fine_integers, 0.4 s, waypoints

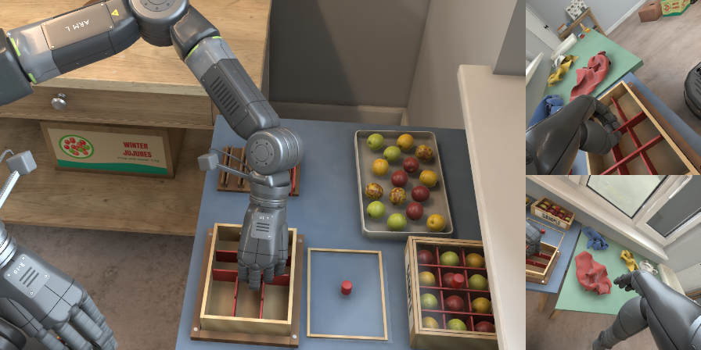R 429 -75 267, 0 0 -100, 100 -9 0, 96, tips 15 -12 123, 21 106 124, 4 106 125, -13 107 122, -28 104 102. L 552 212 44, -5 2 -100, -23 97 3, 0, tips 15 -40 123, 21 -54 123, 5 -54 121, -10 -40 66, -21 -39 60. Camera 801 -382 1034, -24 61 -76, 93 36 0
42920,-7538,26699,23188,21190,-17,9600,1495,-1203,12307,2111,10564,12424,395,10632,12533,-1254,10667,12163,-2814,10435,10223,55162,21231,4430,3619,-30747,-427,0,1548,-3998,12322,2113,-5448,12316,491,-5386,12075,-972,-4043,6630,-2135,-3939,5964

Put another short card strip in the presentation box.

42894,-7537,26714,23188,21189,-9,9600,1492,-1200,12307,2112,10562,12425,393,10631,12533,-1256,10666,12164,-2816,10434,10224,55177,21253,3690,3625,-30791,-386,38,1587,-4242,12197,2102,-5405,12265,493,-5357,12008,-976,-4057,6634,-2145,-3958,5972
